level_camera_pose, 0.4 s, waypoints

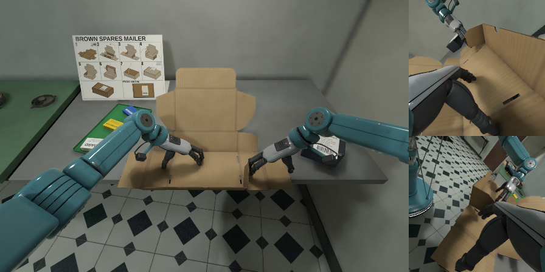R 217 540 382, 5 100 0, -100 5 1, 96, tips 15 -18 120, 21 111 121, 4 112 123. L -79 567 432, 2 100 1, -99 2 -13, 96, tips 17 18 120, 21 -108 123, 2 -114 121. Base. Head 0 45. Camera 1378, 0 70 71, 100 0 0
R554635345505600500400505501096t500500500i500500500m500500500 L480642358502600501401502487096t500500500i500500500m500500500 B500500500 E500500

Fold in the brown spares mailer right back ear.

R554635346505600500400505501096t500501500i500501500m499500500 L479645351500600500401500488096t499494502m502506502 B523497500 E501500
